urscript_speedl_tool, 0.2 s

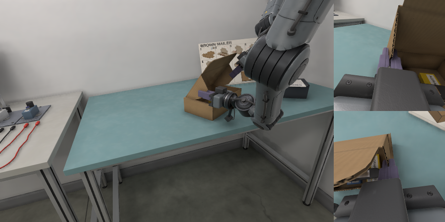R 311 263 910, -47 73 50, 70 -3 71, 2. L 128 293 765, -65 -1 76, 76 3 65, 6. Base. Camera 408, -4 43 90, 100 10 0

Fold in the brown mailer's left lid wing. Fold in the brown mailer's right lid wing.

speedl(in_tool([-0.004, 0.002, -0.001, 0.00, 0.00, 0.00]), a=5) # right
rq_move(201) # right
speedl(in_tool([-0.002, -0.002, -0.003, 0.00, 0.00, 0.00]), a=5) # left
rq_move(254) # left
set_base([0.000, 0.000, 0.00])
